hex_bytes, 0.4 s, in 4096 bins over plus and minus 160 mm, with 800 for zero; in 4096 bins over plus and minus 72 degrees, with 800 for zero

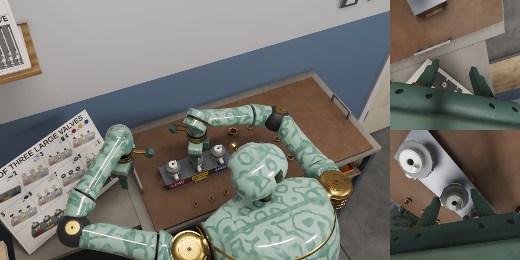R 10 1254 891, -1 100 0, 10 0 100, 63. L -220 1201 772, 0 100 0, -17 0 -99, 62. Base. Camera 1348, 0 78 63, 100 -1 0

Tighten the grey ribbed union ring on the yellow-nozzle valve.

7FF7FE7FD7FE7FB3636DD8008008008008008006EC800800800
